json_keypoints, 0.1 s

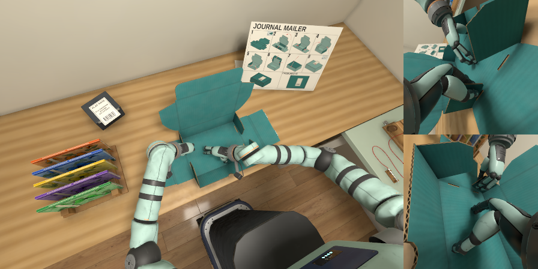R 475 33 13, 2 2 -100, 77 64 3, 81, tips 12 -8 102, 18 89 104, 4 89 105. L 550 143 34, 28 -2 -96, 5 100 0, 0, tips 11 -32 104, 18 -41 105, 7 -41 104. Base. Camera 345 229 774, 30 -22 -93, -41 -91 9
{"right": {"points": [472.3, 31.2, 132.8, 436.1, 0.9, 11.6, 513.3, 65.3, 14.2], "thumb": [12.2, -8.2, 102.3], "index": [17.8, 89.3, 104.2], "middle": [4.4, 88.5, 104.7]}, "left": {"points": [516.6, 144.8, 149.3, 550.8, 152.7, 34.2, 549.7, 132.7, 34.2], "thumb": [11.0, -31.7, 104.1], "index": [18.1, -41.0, 105.2], "middle": [6.7, -41.2, 104.0]}, "base": [0.0, 0.0, 0.000]}

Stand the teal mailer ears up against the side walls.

{"right": {"points": [474.1, 30.0, 125.4, 437.2, -0.6, 4.4, 514.7, 63.5, 6.4], "thumb": [11.3, -5.7, 103.2], "index": [17.8, 89.0, 104.3], "middle": [2.6, 87.6, 105.4]}, "left": {"points": [512.6, 145.0, 133.3, 546.6, 153.0, 18.1, 545.5, 133.1, 18.1], "thumb": [17.9, -60.6, 89.2], "index": [15.0, -22.0, 95.2], "middle": [4.4, -32.9, 99.9]}, "base": [0.1, -0.1, 0.000]}
